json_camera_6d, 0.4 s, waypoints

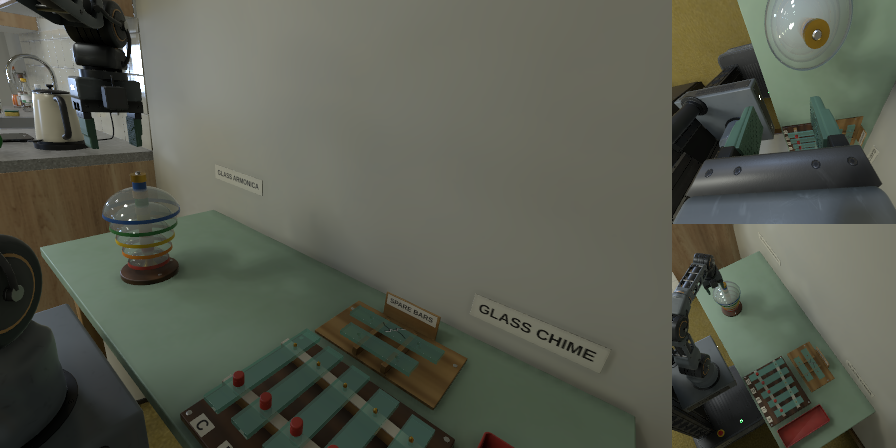R -409 -155 619, -8 93 36, 66 -22 72, 60. Camera 439, 8 -93 -36
{"arm": {"position": [-0.409, -0.155, 0.619], "rotation": [-0.749, -0.298, 0.592, 0.657, -0.222, 0.720], "gripper": 0.060}}

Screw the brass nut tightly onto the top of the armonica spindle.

{"done": true}
